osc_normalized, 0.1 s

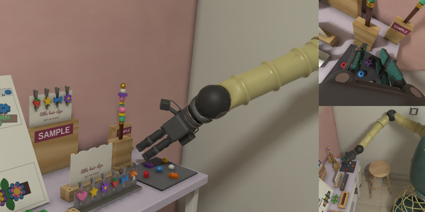R 836 173 62, 58 43 -70, 59 -81 -1, 36. Camera -65 674 435, 84 -49 -24, -48 -87 8

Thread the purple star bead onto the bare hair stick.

[0.001, 0.002, -0.006, 0.000, 0.000, 0.000, 0.35]
